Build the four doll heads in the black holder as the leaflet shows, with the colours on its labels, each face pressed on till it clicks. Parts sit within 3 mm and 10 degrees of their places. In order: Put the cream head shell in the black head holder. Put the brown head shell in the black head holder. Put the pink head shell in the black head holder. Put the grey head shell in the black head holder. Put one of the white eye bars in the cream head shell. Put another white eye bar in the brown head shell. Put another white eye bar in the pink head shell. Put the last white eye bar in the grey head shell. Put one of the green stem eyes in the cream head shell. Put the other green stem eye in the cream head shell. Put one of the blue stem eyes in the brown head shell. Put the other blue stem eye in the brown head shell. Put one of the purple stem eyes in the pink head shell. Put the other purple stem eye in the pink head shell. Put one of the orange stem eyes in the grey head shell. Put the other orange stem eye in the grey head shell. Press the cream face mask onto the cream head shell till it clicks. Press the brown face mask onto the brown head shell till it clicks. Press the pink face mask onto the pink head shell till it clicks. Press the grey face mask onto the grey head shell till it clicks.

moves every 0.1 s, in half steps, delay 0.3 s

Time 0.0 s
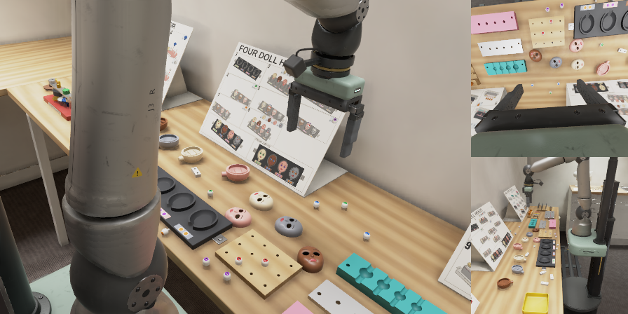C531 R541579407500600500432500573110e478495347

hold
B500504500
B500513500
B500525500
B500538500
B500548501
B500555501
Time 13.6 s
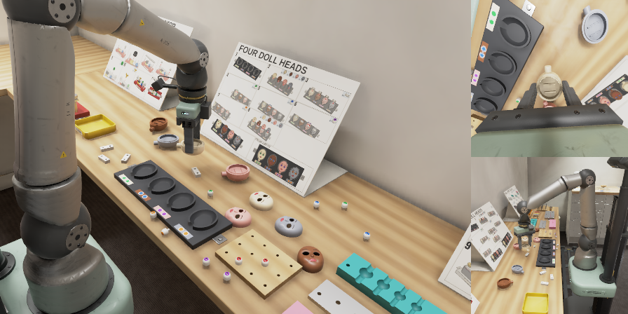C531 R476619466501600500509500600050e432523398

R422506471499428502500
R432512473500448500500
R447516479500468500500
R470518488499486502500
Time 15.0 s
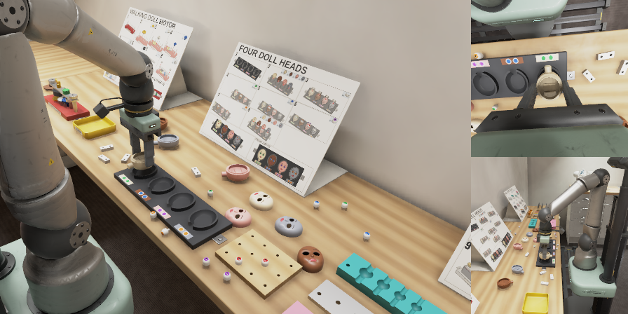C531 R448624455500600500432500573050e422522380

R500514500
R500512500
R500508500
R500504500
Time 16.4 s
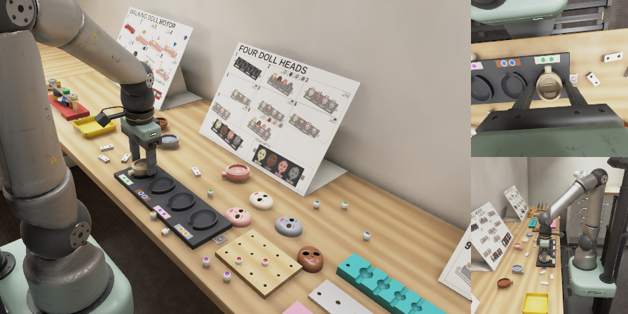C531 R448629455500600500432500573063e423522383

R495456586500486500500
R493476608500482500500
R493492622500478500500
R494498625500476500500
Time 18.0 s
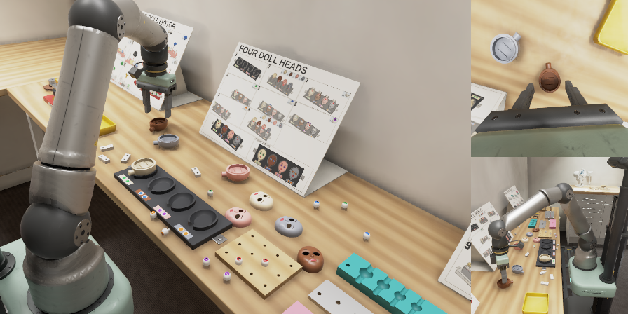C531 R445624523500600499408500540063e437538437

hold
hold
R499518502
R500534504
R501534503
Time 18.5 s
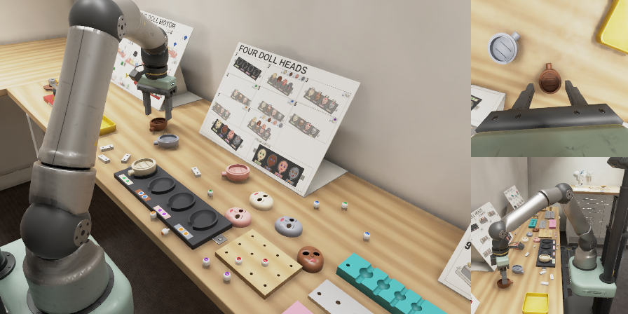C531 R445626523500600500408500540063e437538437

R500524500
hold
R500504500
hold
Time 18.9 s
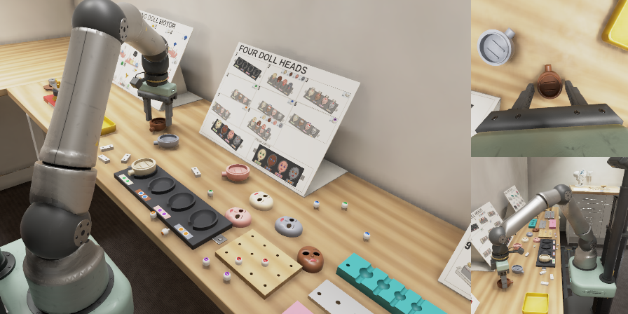C531 R445632523500600500408500540063e438540439

hold
R500500500500500500460
R500500500500500500460
R500500500500500500460
R500500500500500500490
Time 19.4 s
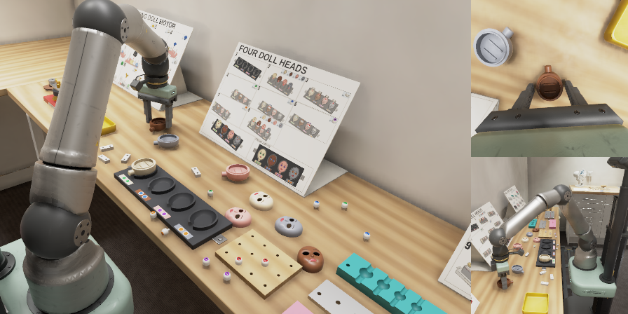C531 R445633523500600500408500540063e438540440

R500488500500500500490
R500468500500500500490
R502448485500502500500
R509432459500506500500
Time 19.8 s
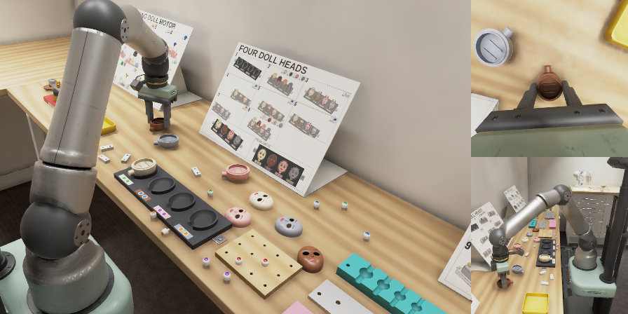C531 R445632523500600500408500540050e438540440

R515438425500512500500
R522464394500514500500
R526486380500516500500
R527494376498520499500
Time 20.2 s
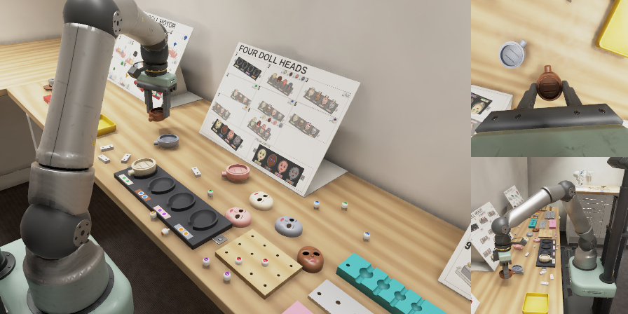C531 R446620517500600500410500543050e437536433

R528500374497520501500
R526500373499520502500
R528500374498520499500
R528500374498520499500
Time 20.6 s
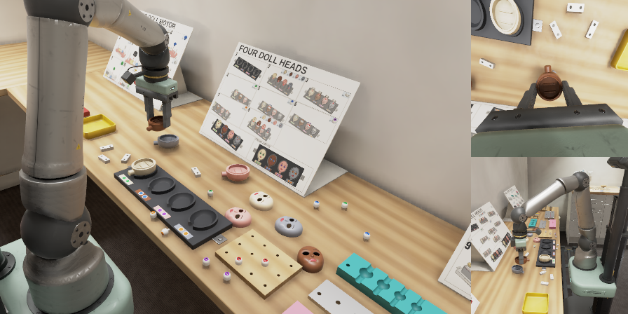C531 R452617490500600501417500555050e433526411

R527502378497518501500
R523506385497516501500
R520514402498512499500
R516520423500508500500
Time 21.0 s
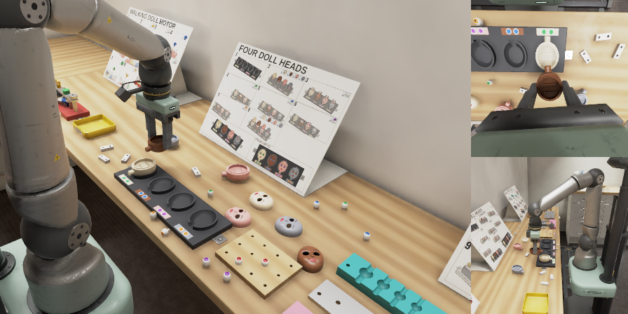C531 R458617462500600501426500567050e425522388

R511526451
R506526478
R503520495
hold
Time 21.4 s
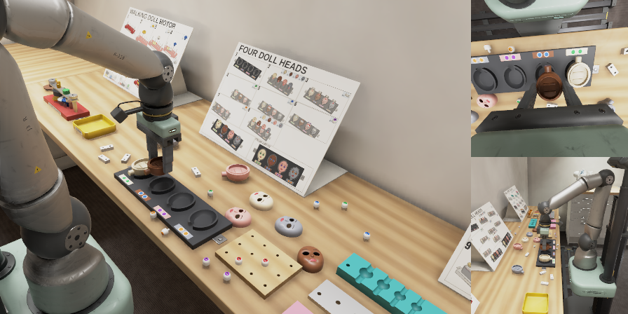C531 R461621442500600501432499573050e418523374

hold
hold
hold
hold
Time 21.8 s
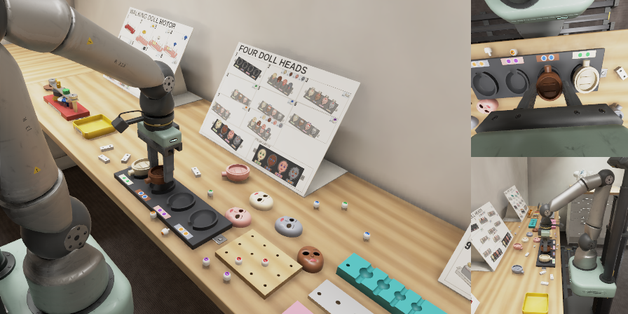C531 R462624441500600500432500573050e418523374

R500510500
R499520502
R499520502
R500516500
R500512500
R500508500
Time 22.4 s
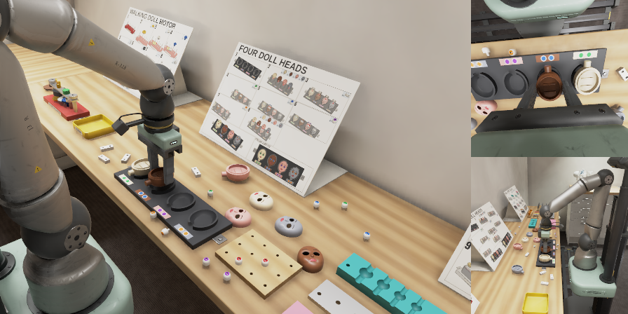C531 R462626441500600500431500573050e419523375

R500504500
hold
hold
R500502500500498500513
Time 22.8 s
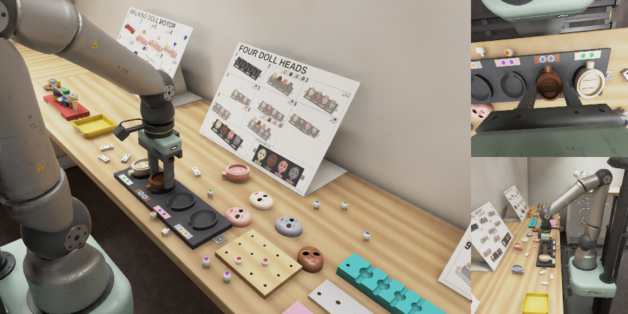C531 R462629441500600500431500573050e420522377

hold
hold
hold
R500490500
R500472500
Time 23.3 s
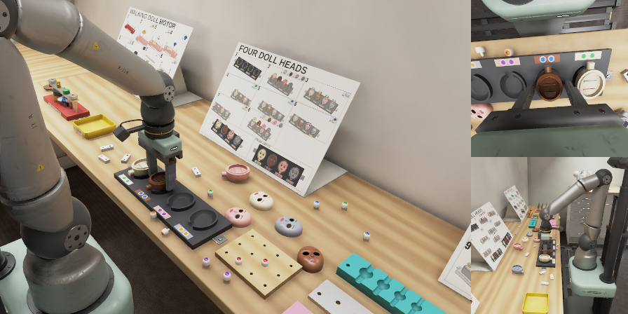C531 R462629441500600500431500572063e420522377

R515454507500506500500
R541444518500514500500
R569452528500524500500
R594472538500534500500
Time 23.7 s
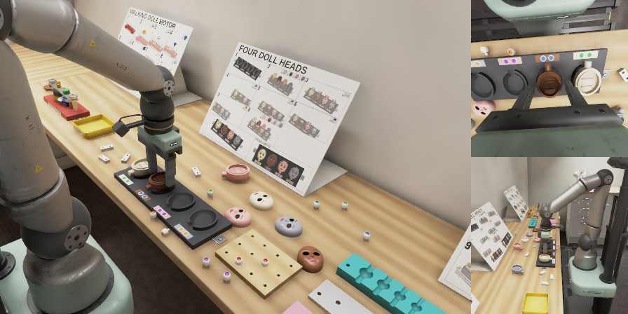C531 R462625441500600500431500573063e419523375

R607490547500540500500
R609500548498542499500
R605506543498540499500
R595512539501534498500
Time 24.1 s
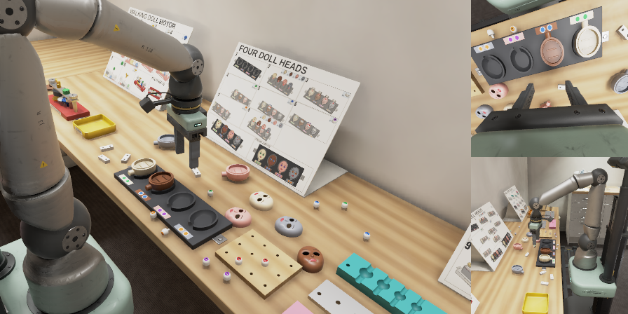C531 R479616448500600500448500586063e423522383

R576522532501524498500
R554534523501516498500
R531536514501508498500
R513528506
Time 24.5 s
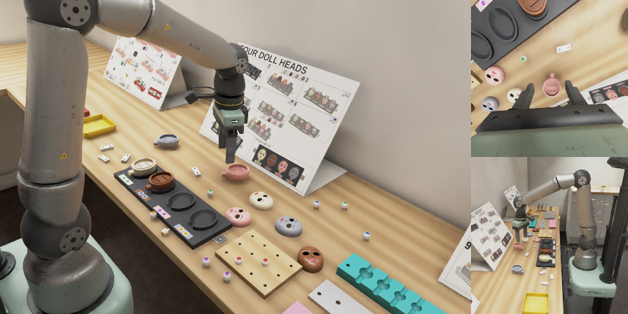C531 R502618457500600499474500597063e438524400

R502518501
hold
hold
hold
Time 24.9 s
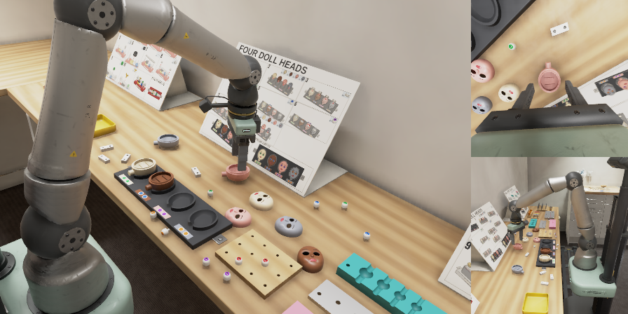C531 R508625460500600499479501598063e445527407

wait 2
R502518501500502500500
R502534501
R500534500
R498524499
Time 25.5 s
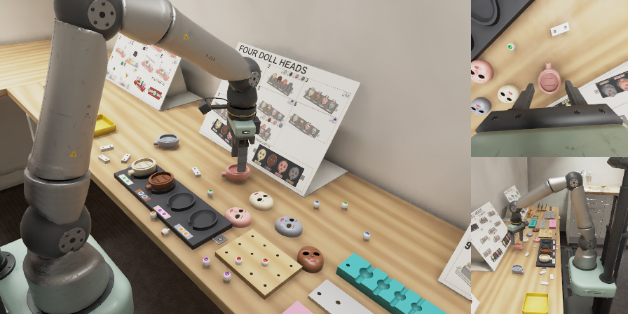C531 R507625460500600500479500598063e445527408

R500512500
hold
hold
hold
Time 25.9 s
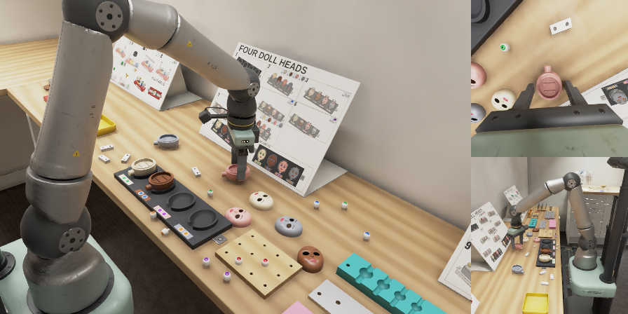C531 R507632460500600500480500598063e447528410

hold
R500500500500500500460
R500500500500500500460
R500500500500500500460
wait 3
R500500500500500500460
R500500500500500500490
R500492500500500500490
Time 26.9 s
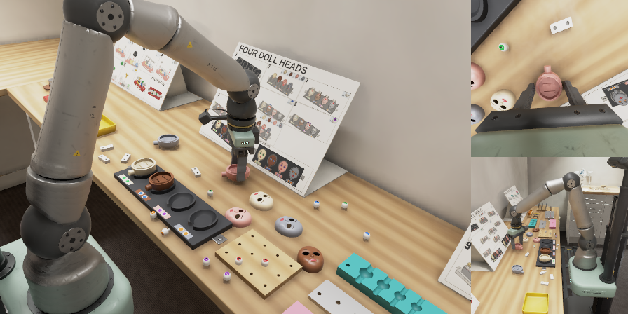C531 R507632460500600500480500598051e447528410

R500476500500500500490
R492456490500496500500
R478442475500488500500
R457448455502478501500
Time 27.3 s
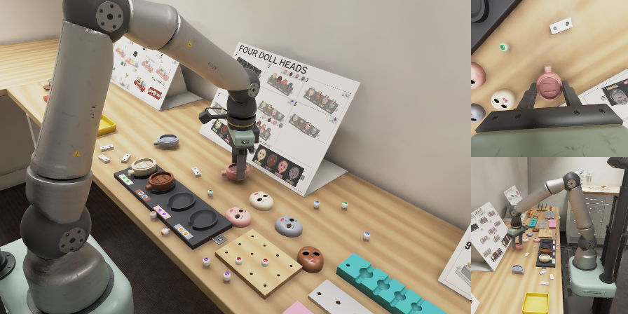C531 R507631460500600500480500598050e447528410

R437466434500466500500
R426484422499458502500
R423494418499456502500
R427502423499460502500
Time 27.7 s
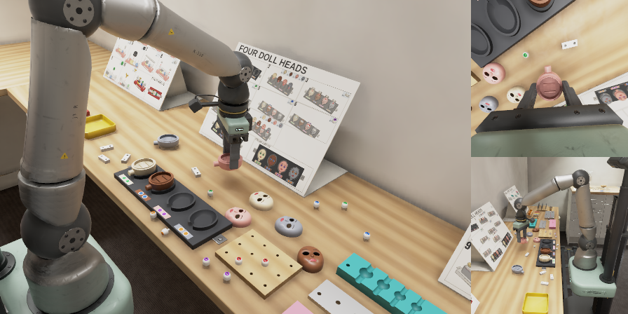C531 R500620452500600501467500595050e439524401

R435506430499466502500
R446510443497474501500e457506436
R457514455498484499500
R474518470500492500500
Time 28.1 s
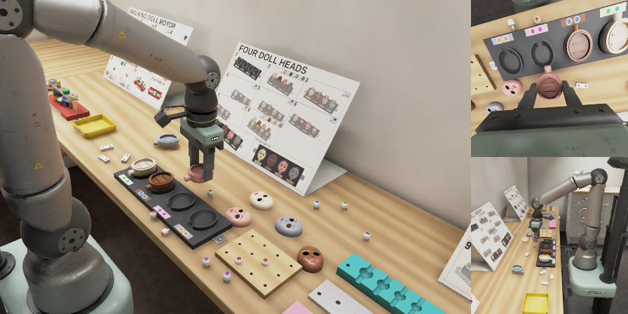C531 R484619435500600501440500580050e424522383

R488518486
R495514497
hold
R500502500
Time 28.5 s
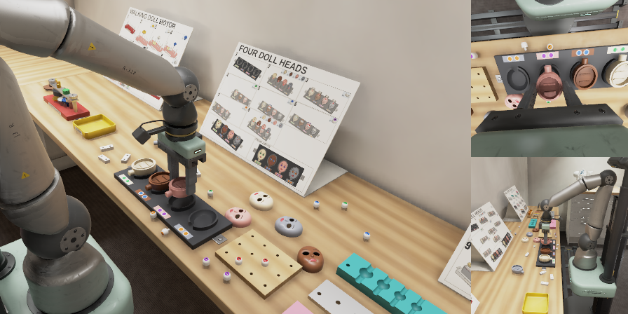C531 R476623426500600500431500573050e416523372

hold
hold
hold
R500510500
R500520500
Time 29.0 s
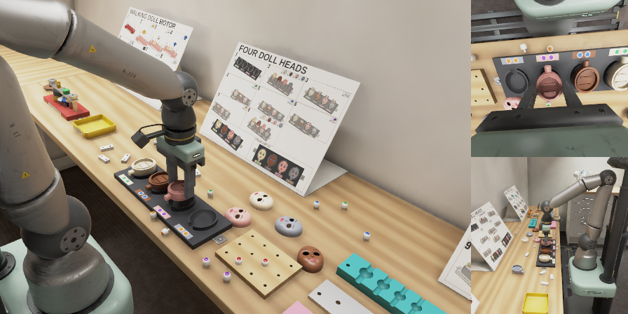C531 R476624426500600500431500573050e416523372

R500520500
R500514500
R500510500
R500508500
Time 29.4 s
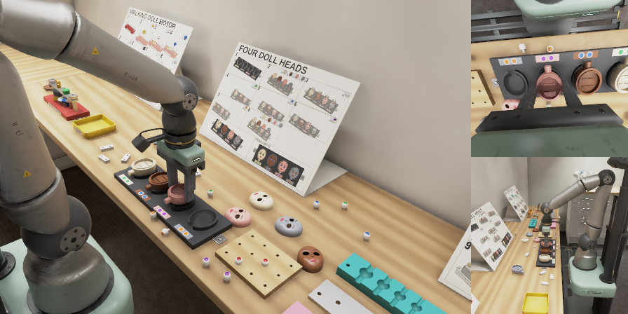C531 R476627426500600500431500573050e417523373

hold
R500502500
hold
hold
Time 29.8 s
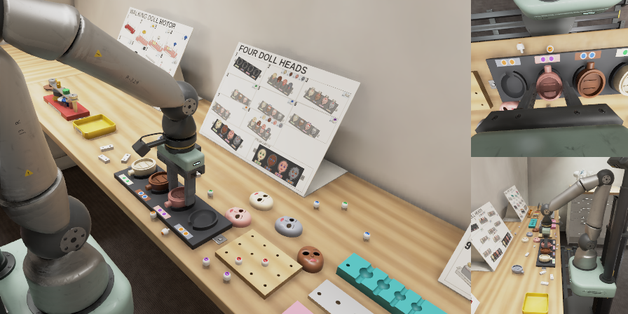C531 R476629426500600500431500573050e418523374

R500502500500500500513
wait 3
R500488500
R500468500
R495452520500504500500
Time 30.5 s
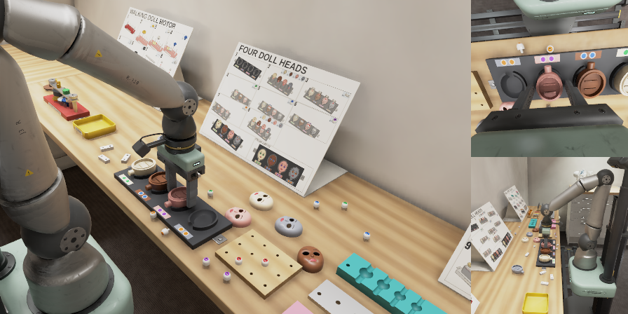C531 R476629426500600500431500573063e418523374

R485446556500508500500
R475456590500512500500
R469476612500518500500
R466492625500520500500
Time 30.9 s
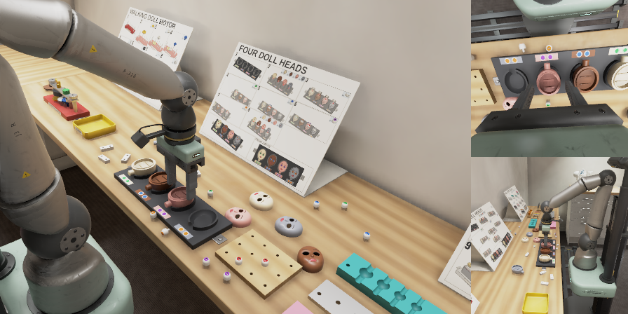C531 R475623428500600500432500574063e416523372

R466498625500522500500
R465502626502522501500
R465502626502522501500
R467504623502520501500
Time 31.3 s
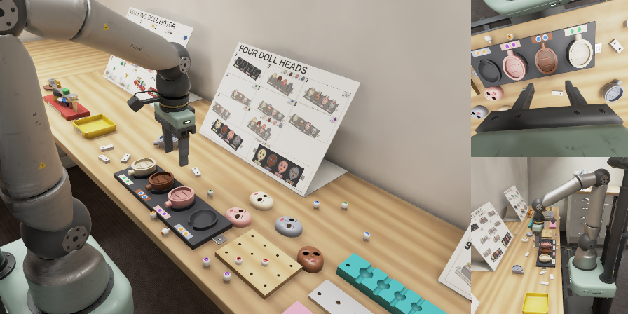C531 R469616451501600500442501581063e422522382

R470510615502518501500
R476520598502514501500
R481532573503508499500
R489536545501504498500
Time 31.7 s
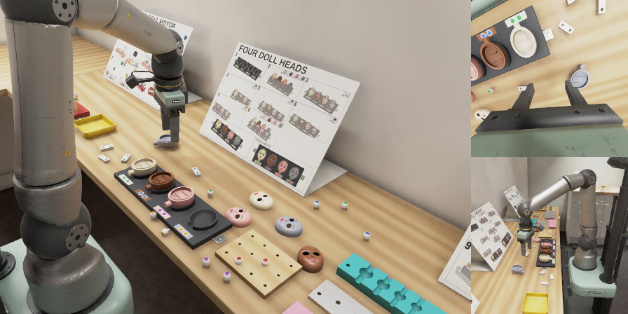C531 R461617479500600499456501590063e432524401

R496532518
R501522503
hold
hold
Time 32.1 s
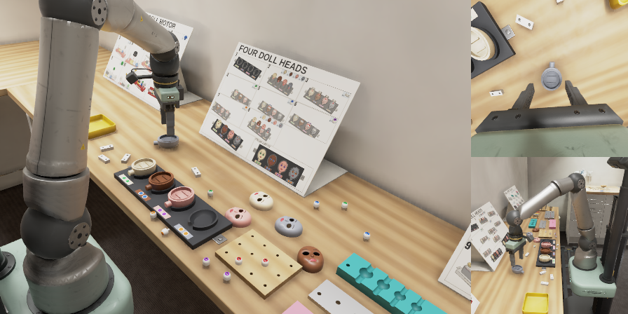C531 R457623496500600499463501593063e436528416

hold
hold
hold
hold
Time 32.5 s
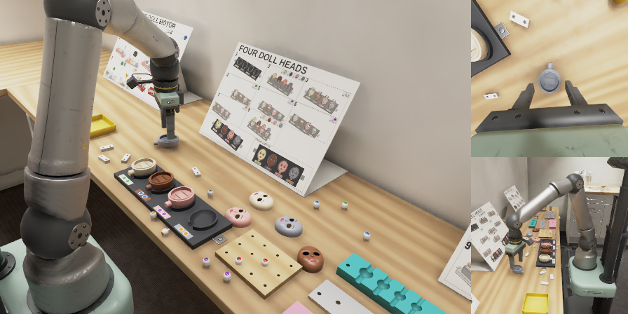C531 R457625496500600500463500593063e437528417

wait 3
R501518498500512500500
R501534498502522501500
R502534501502516501500
R502524501500506500500
R500514500
hold
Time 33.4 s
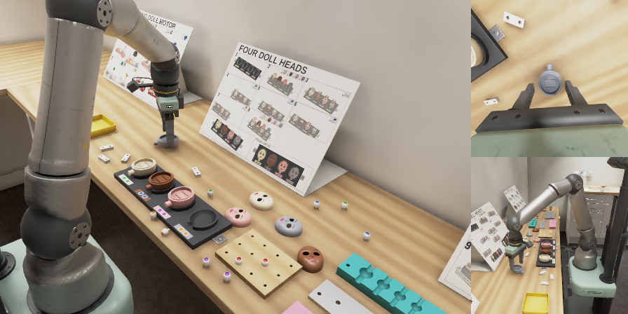C531 R457629496500600500471500596063e437529418

hold
hold
R500500500500500500460
R500500500500500500460
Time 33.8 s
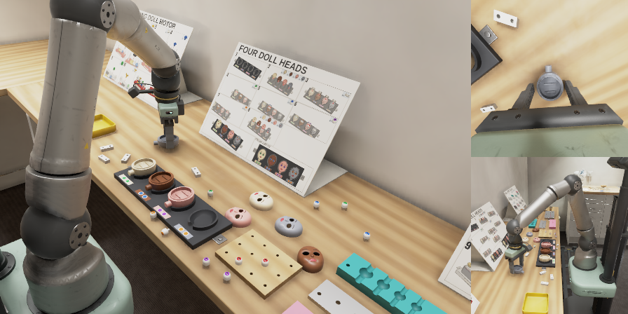C531 R457633496500600500474500597063e438529420

R500500500500500500460
R500500500500500500490
R500490500500500500490
R500470500500500500490
R505450489500498500500
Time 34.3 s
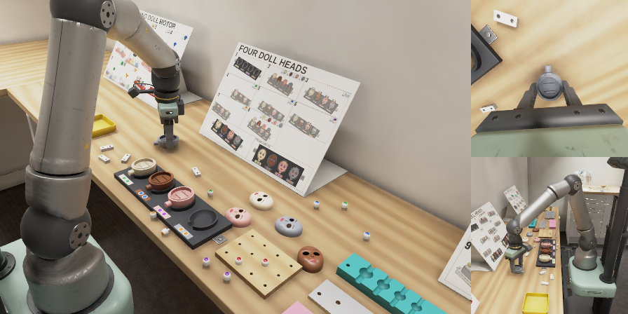C531 R457633496500600500474500597050e438529420

R513434468500494500500
R523438439500490500500
R535462409500486500500
R542484392499484502500
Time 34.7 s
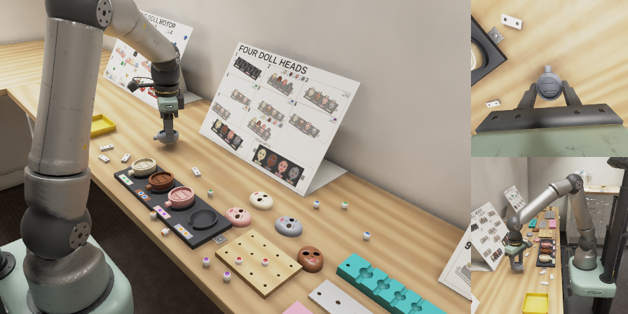C531 R457626495500600500473500596050e437528416

R544494389497482501500
R544500389498480499500
R544500386498478499500
R544500386498478499500
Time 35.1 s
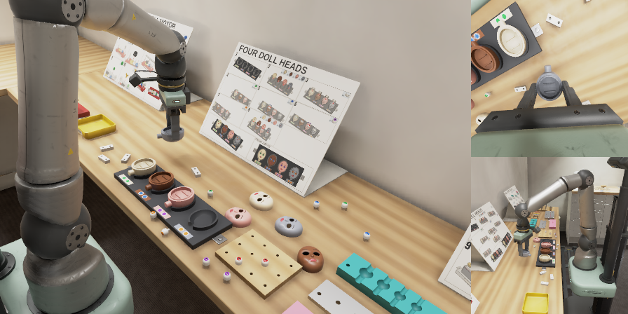C531 R464617477500600501464499593050e431523400

R544500386498478499500
R545500387500478500500
R544500389499480502500
R542502392497482501500
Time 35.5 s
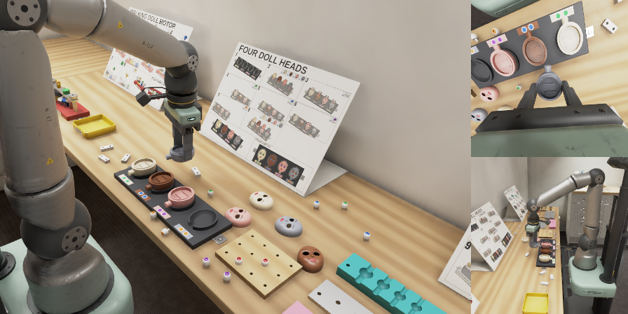C531 R474617452500600500449500586050e424522385

R540506400498486499500
R534514418498490499500
R527524437498492499500
R518528459
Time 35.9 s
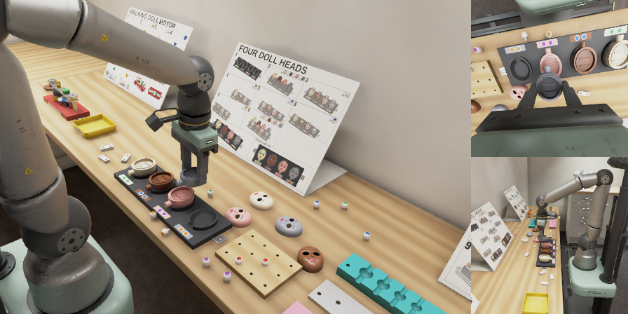C531 R483617427499600501436499577050e418523376

R507524481
R503516495
R501508498
hold
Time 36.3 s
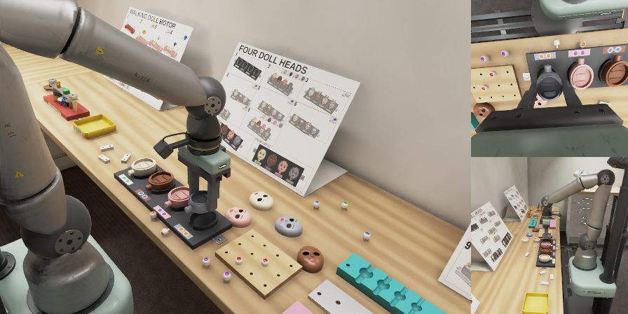C531 R489622412500600501432499573050e417523375

hold
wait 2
R499510502
R499520502500498500500
R502520501
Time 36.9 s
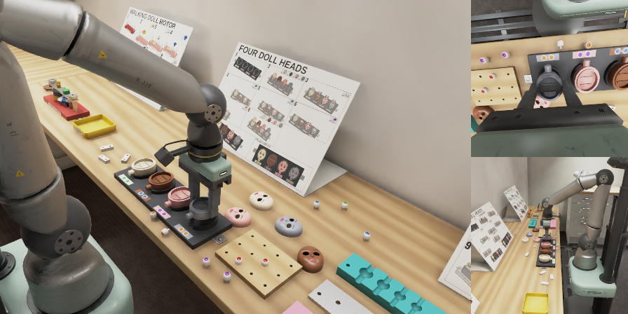C531 R489624411500600500432500573050e418523375

R502516501
R500512500
R498508499
hold
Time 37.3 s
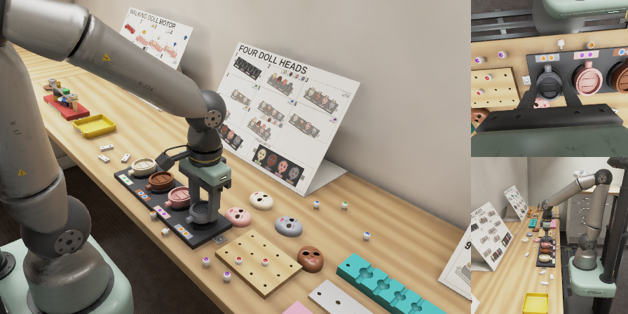C531 R489627412500600500431500572050e420522377

R500502500
hold
hold
R500502500500500500513
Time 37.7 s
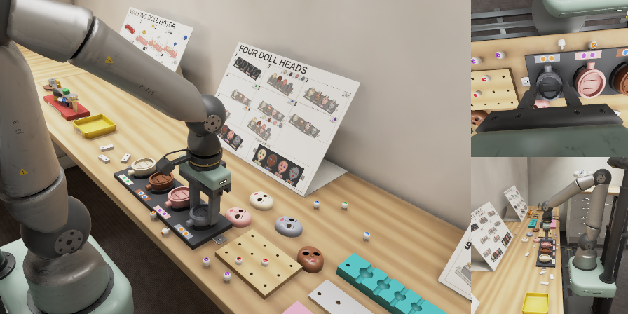C531 R489629412500600500431500572050e421522378

hold
hold
hold
R500488500
R500470500
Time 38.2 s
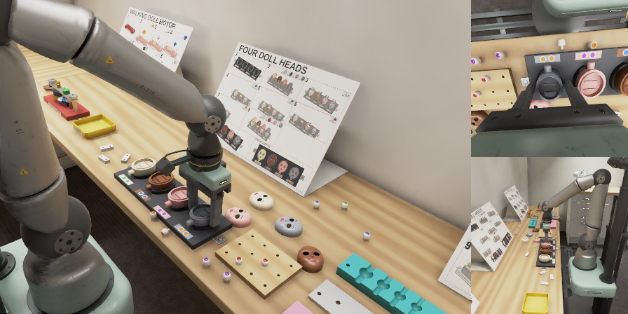C531 R489629412500600500431500572063e421522378

R497454520500488500500
R491446553500466500500
R485456582500444500500
R480476602500426500500
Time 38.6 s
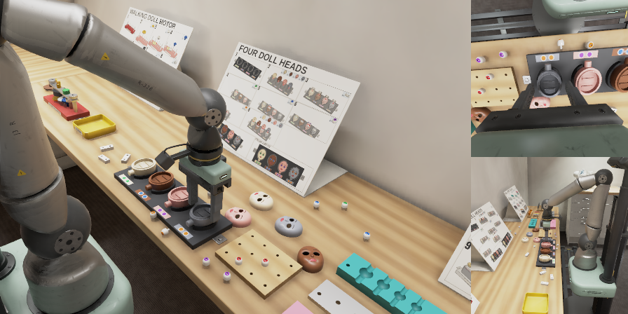C531 R489625412500600500430500572063e419523376

R480492614500416500500
R479500616500412500500
R479506611500416500500
R480516605502426501500
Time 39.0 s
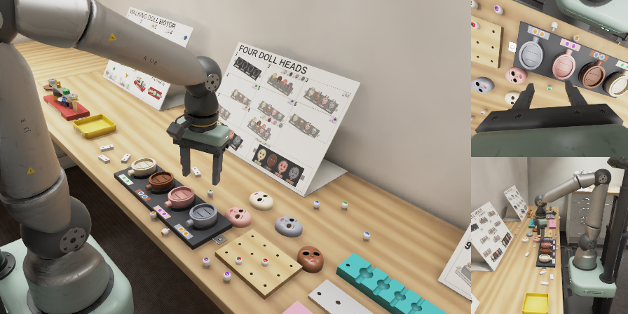C531 R486617432500600500405500531063e421522377

R484530584502442501500
R491542558502462501500
R496542530503480499500
R498534511501492498500
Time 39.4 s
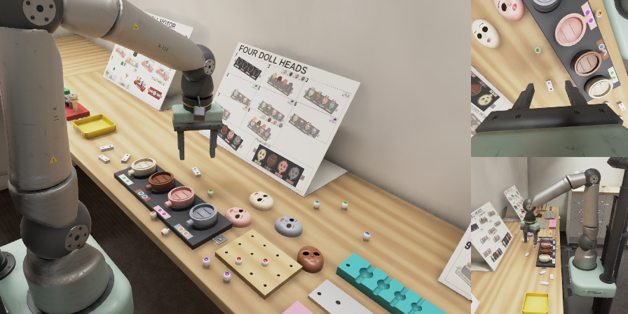C531 R481619456500600499404500471063e429522390

R499520502
hold
hold
hold
